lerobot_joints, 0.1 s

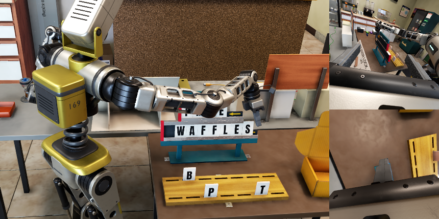R joints 72 34 -62 46 -133 89 46, 604 -428 969, 10 -34 -93, -64 -74 20, 0. L joints -2 32 53 137 -53 88 -22, 269 241 1222, 38 -92 -7, -92 -39 8, 110. Torso joints 477. Base. Camera -680 -1042 1804, 64 58 -50, 68 -73 4
{"right_j1.pos": 72.4, "right_j2.pos": 34.5, "right_j3.pos": -62.4, "right_j4.pos": 45.7, "right_j5.pos": -133.0, "right_j6.pos": 88.9, "right_j7.pos": 46.4, "right_grip.pos": 0, "left_j1.pos": -2.1, "left_j2.pos": 32.0, "left_j3.pos": 53.0, "left_j4.pos": 136.8, "left_j5.pos": -52.7, "left_j6.pos": 87.8, "left_j7.pos": -21.6, "left_grip.pos": 100, "t1.pos": 476.6, "forward.pos": 0.0, "left.pos": 0.0, "turn_left.pos": 0.0}

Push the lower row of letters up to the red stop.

{"right_j1.pos": 72.5, "right_j2.pos": 34.3, "right_j3.pos": -62.2, "right_j4.pos": 45.3, "right_j5.pos": -132.3, "right_j6.pos": 89.6, "right_j7.pos": 46.1, "right_grip.pos": 0, "left_j1.pos": -2.1, "left_j2.pos": 32.0, "left_j3.pos": 53.0, "left_j4.pos": 136.8, "left_j5.pos": -52.7, "left_j6.pos": 87.8, "left_j7.pos": -21.6, "left_grip.pos": 100, "t1.pos": 476.7, "forward.pos": 0.0, "left.pos": 0.0, "turn_left.pos": 0.0}
